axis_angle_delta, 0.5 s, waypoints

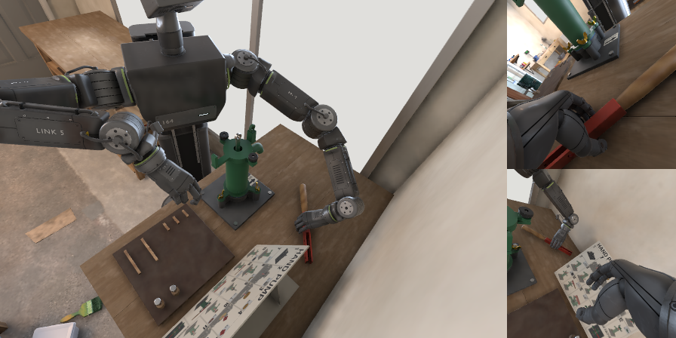R 423 -81 330, 0 0 -100, 71 71 0, 38, tips 12 14 105, 20 65 105, 5 65 105, -8 34 55, -18 33 50. L 499 314 17, 0 0 -100, 46 89 0, 40, tips 13 -13 104, 18 -66 105, 4 -66 105, -10 -67 102, -23 -68 92. Base. Camera 776 -93 839, -56 31 -77, 40 91 7

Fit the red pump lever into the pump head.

right position: 0.0 0.0 0.0; gripper: 3.8; thumb: 0.0 -0.1 0.0; index: 0.1 0.0 0.0; middle: 0.0 0.0 0.0; ring: 0.0 0.0 0.0; little: 0.0 0.0 -0.1
left position: 0.0 0.0 0.0; gripper: 0.4; thumb: 0.0 -1.3 0.0; index: 0.0 1.0 0.0; middle: 0.0 1.1 0.0; ring: 0.0 1.5 0.0; little: 0.0 1.4 0.0
base: 0.0 0.0 0.0
